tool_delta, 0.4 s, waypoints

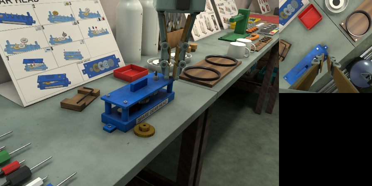R 99 240 669, 0 100 0, 100 0 6, 14. Base. Camera 331, 2 42 91, 100 -4 0

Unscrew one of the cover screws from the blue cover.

R500500500500500574500 B500500500
